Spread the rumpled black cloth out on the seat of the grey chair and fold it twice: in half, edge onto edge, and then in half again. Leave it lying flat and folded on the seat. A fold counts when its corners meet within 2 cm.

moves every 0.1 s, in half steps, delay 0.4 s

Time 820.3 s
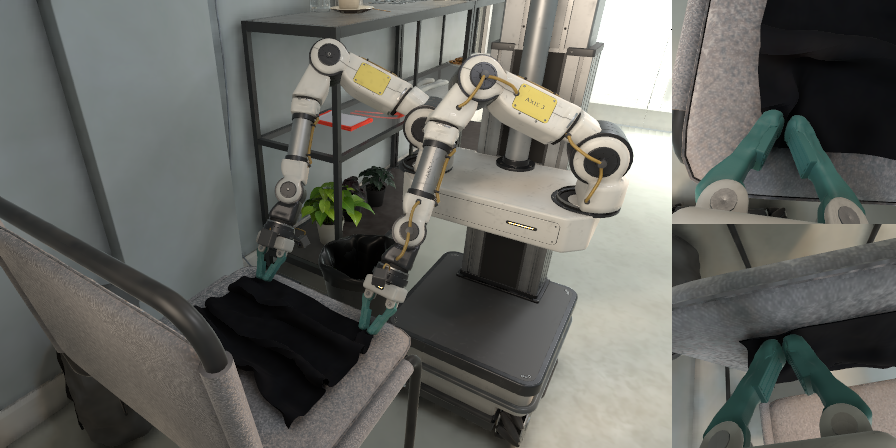C529 R458654459469579446587500451000e496552530 L513654417460579453424500565002e568553478

hold
R502500500
hold
L502502500
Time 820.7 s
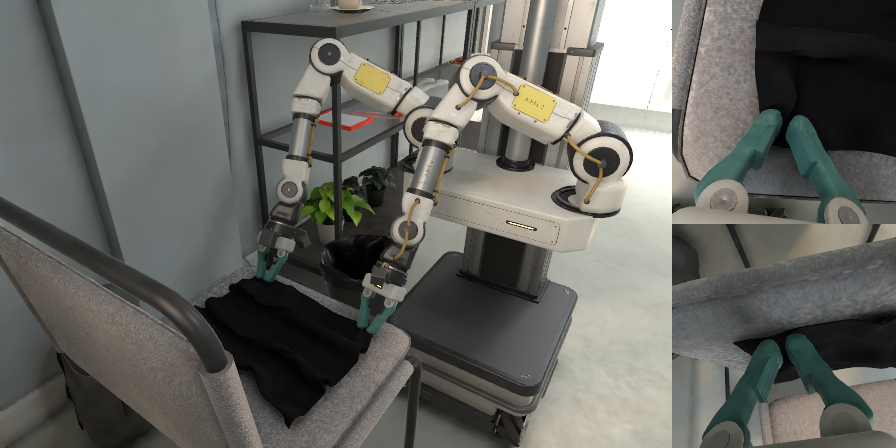C529 R459654459469579446587500451005e496552530 L513654417459579453424500565005e568553478

hold
R502496500 L502500500
R500486500 L502488500
R500470500 L504472499
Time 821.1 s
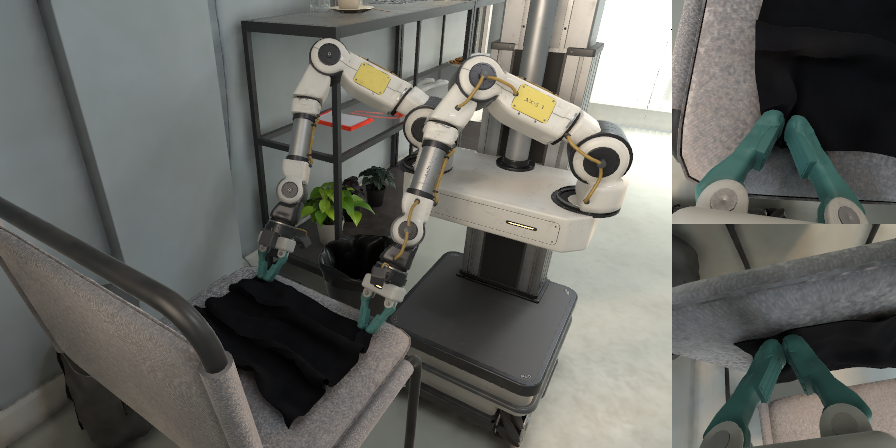C529 R459654459469579446587500451000e496552530 L513654417459578453424500565001e568554478

R499446502 L504448499
R499436502 L506436499
R499454502 L503454497
R500480500 L501480498
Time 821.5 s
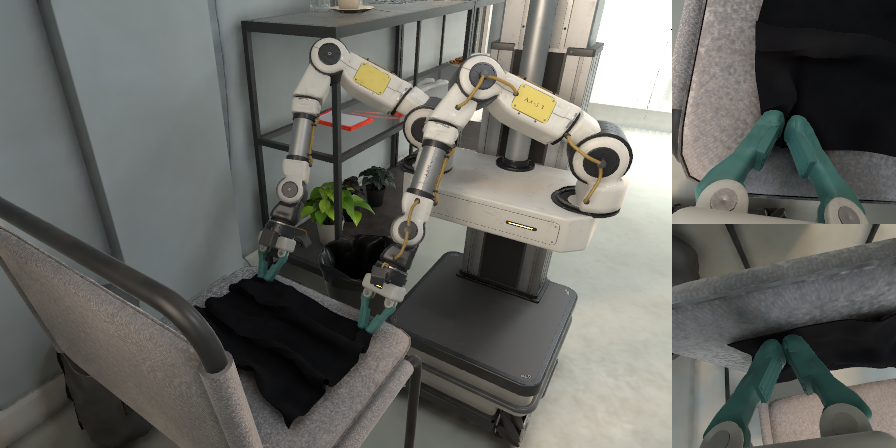C529 R459654459470579446587500451000e497551530 L513654417460579453424500565001e568553478

L500498500
hold
hold
hold
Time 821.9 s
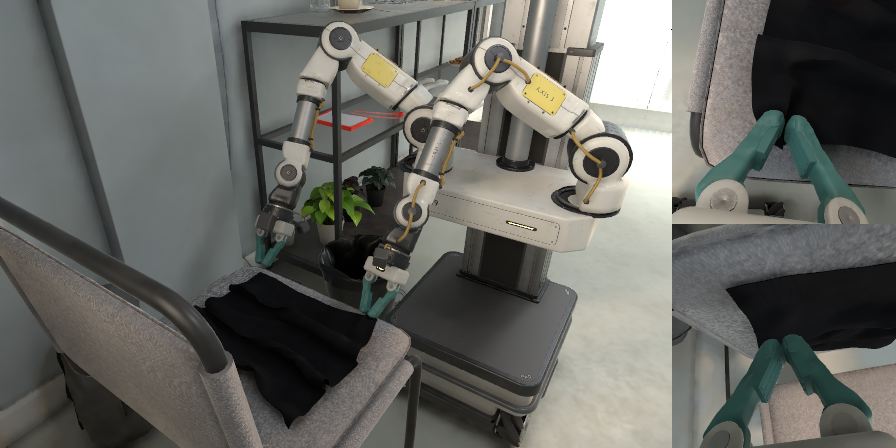C529 R459643459469579447587500451000e502542529 L513644417459579453424500565001e573545477

hold
hold
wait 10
R508512506500512500540
R513528511500520500540e487518507
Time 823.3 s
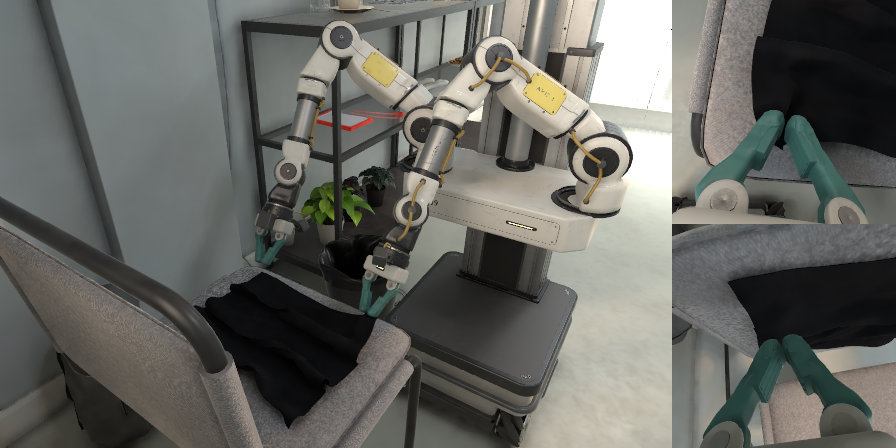C529 R459643459470579446587500451000e502542529 L513644417460579453424500565001e573545477

R510536508500518500540e481530509
R502536501500508500540e479534505
R501532498500502500524e480532501
R501526498500500502491e484526500
R502514500
R503504497500500500481
